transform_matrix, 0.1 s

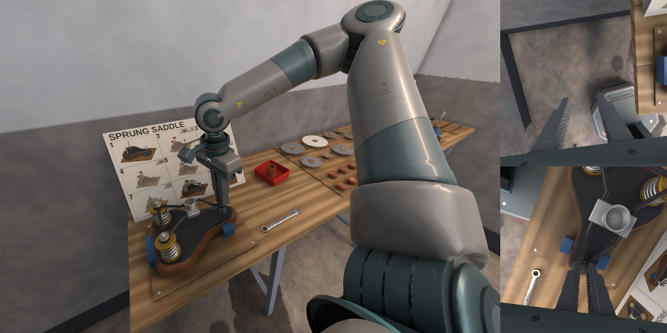R 473 -225 106, 0 0 -100, 99 16 0, 12. L 535 217 184, -1 0 -100, -14 -99 0, 44. Base. Head -38 35. Camera 124 -54 487, 64 -51 -57, -62 -79 0
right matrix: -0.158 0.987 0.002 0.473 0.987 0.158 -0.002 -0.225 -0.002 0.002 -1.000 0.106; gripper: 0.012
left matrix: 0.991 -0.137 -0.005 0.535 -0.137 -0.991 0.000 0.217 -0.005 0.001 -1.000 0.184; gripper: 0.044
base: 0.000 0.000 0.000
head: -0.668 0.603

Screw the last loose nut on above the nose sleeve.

right matrix: -0.151 0.989 0.003 0.473 0.989 0.151 -0.002 -0.225 -0.002 0.002 -1.000 0.106; gripper: 0.000
left matrix: 0.991 -0.137 -0.003 0.534 -0.137 -0.991 0.000 0.217 -0.003 0.000 -1.000 0.184
head: -0.667 0.603
